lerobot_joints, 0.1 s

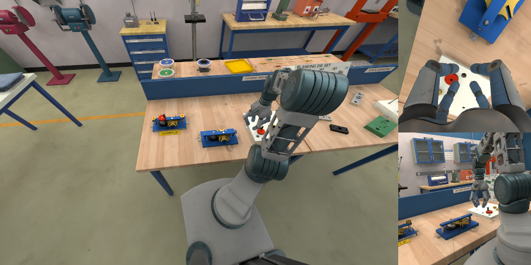R joints 59 -29 5 120 0 55 -7, 420 -294 92, 0 1 -100, 93 -38 0, 42, tips 0 -30 158, 31 0 157, 0 31 157, -30 0 158. Torso joints 580. Base. Camera 12 144 684, 58 -15 -80, -25 -97 0
{"j1.pos": 58.5, "j2.pos": -29.0, "j3.pos": 5.2, "j4.pos": 120.2, "j5.pos": -0.5, "j6.pos": 54.8, "j7.pos": -6.8, "grip.pos": 26, "thumb_x.pos": 0.0, "thumb_y.pos": -30.2, "thumb_z.pos": 157.6, "index_x.pos": 30.7, "index_y.pos": 0.0, "index_z.pos": 157.2, "middle_x.pos": 0.0, "middle_y.pos": 30.6, "middle_z.pos": 157.4, "ring_x.pos": -30.4, "ring_y.pos": 0.0, "ring_z.pos": 157.7, "t1.pos": 580.5, "forward.pos": 0.0, "left.pos": 0.0, "turn_left.pos": 0.0}

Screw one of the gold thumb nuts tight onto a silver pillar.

{"j1.pos": 62.1, "j2.pos": -27.4, "j3.pos": 11.3, "j4.pos": 113.1, "j5.pos": 0.4, "j6.pos": 55.8, "j7.pos": -20.8, "grip.pos": 26, "thumb_x.pos": 0.0, "thumb_y.pos": -30.9, "thumb_z.pos": 156.7, "index_x.pos": 30.8, "index_y.pos": 0.0, "index_z.pos": 157.2, "middle_x.pos": 0.0, "middle_y.pos": 30.7, "middle_z.pos": 157.3, "ring_x.pos": -31.2, "ring_y.pos": 0.0, "ring_z.pos": 157.9, "t1.pos": 580.5, "forward.pos": 0.0, "left.pos": 0.0, "turn_left.pos": 0.0}
